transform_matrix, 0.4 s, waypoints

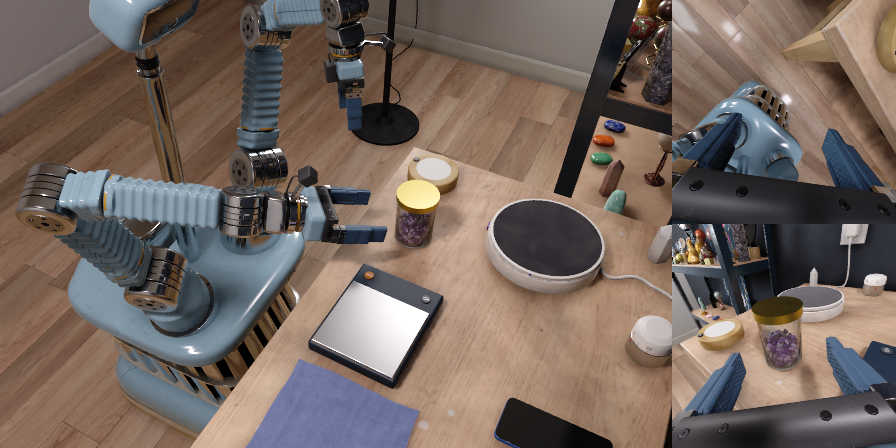R 488 -80 956, 76 61 -23, 64 -76 9, 94. L 316 192 943, 13 -11 -99, 59 -79 16, 94. Camera 804 -837 1743, -32 63 -70, 89 46 1
right matrix: 0.117 0.644 0.756 0.488 0.212 -0.760 0.614 -0.080 0.970 0.088 -0.225 0.956; gripper: 0.094
left matrix: 0.799 0.587 0.130 0.316 0.600 -0.793 -0.107 0.192 0.041 0.164 -0.986 0.943; gripper: 0.094

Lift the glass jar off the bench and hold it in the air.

right matrix: 0.139 0.632 0.762 0.495 0.109 -0.775 0.622 -0.077 0.984 -0.003 -0.177 0.955
left matrix: 0.850 0.509 0.140 0.311 0.524 -0.845 -0.109 0.191 0.062 0.166 -0.984 0.943
